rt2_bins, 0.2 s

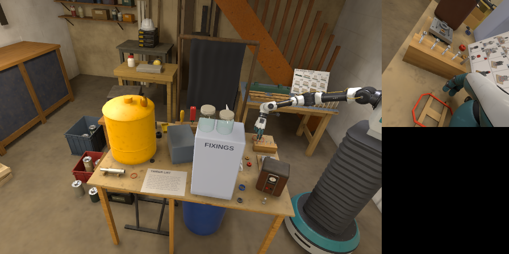R 355 -606 50, 0 1 -100, 85 53 1, 78, tips 15 0 124, 24 93 125, 6 93 125, -10 40 66, -21 39 60. Base. Camera 1617 149 1038, -49 -65 -57, -82 57 5

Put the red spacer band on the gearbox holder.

0 128 128 126 128 128 128 49 128 128 128 128 128 128 128 128 128 128 128 128 128 128 128 128 128 128
